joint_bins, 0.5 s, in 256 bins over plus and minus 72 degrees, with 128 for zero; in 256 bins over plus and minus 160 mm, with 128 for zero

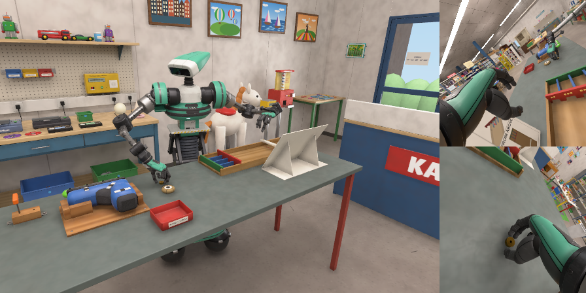R joints 41 55 -47 79 100 -65 -71, 488 -284 19, 2 1 -100, 25 97 2, 32, tips 15 23 124, 24 70 125, 6 71 125, -10 40 66, -22 39 60. L joints -21 57 38 106 125 -70 -63, 399 363 244, 32 -47 -82, -47 68 -57, 50, tips 15 -14 124, 24 -79 125, 6 -79 125, -10 -40 66, -21 -39 59. Torso joints 339. Base. Camera 1870 -455 697, -89 33 -33, 34 94 2

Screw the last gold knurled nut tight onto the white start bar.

128 128 128 128 128 128 128 45 128 133 128 128 122 128 128 122 128 128 128 128 128 128 128 128 128 128 128 128 128 128 133 128 128 128 128 128 128 128 128 128 128 128 128 128 128 128 128 128 128 128
